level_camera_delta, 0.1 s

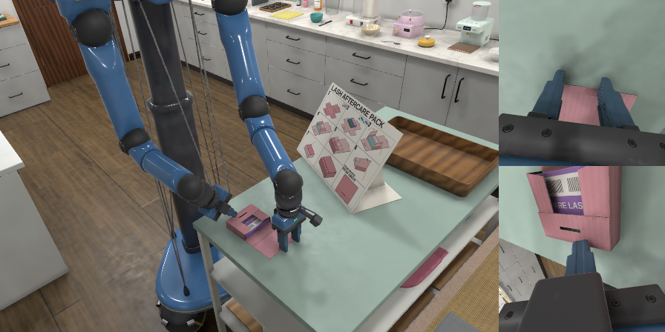R -124 853 948, 41 82 40, -57 58 -58, 0. L 52 882 834, 0 100 0, -73 0 -69, 44. Base. Camera 897, -5 58 81, 100 8 0

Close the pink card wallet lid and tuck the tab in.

R500506501500500501501 L498502500500500500500
